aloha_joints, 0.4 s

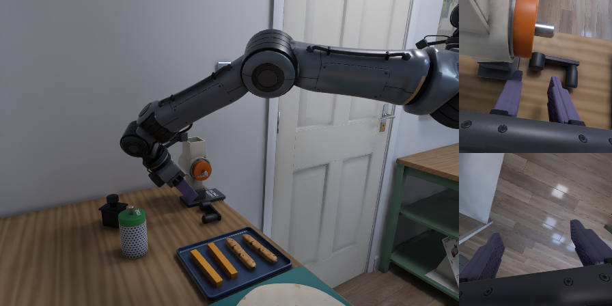R joints 134 16 -92 115 -67 41 -35, 319 38 322, -3 16 -99, 83 -55 -11, 94. L joints -43 106 -18 50 -7 79 -142, 338 731 68, 25 -54 -80, -93 -37 -4, 37. Torso joints 487. Base. Camera -435 717 420, 95 -12 -30, -12 -99 1
[-0.747, 1.848, -0.310, 0.879, -0.121, 1.380, -2.476, 0.40, 2.340, 0.275, -1.609, 2.008, -1.162, 0.719, -0.611, 1.00, 0.487, 0.000, 0.000, 0.000]

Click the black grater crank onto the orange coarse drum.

[-0.841, 1.834, -0.222, 0.962, -0.087, 1.271, -2.444, 0.40, 2.340, 0.275, -1.609, 2.008, -1.162, 0.719, -0.611, 1.00, 0.487, 0.000, 0.000, 0.000]
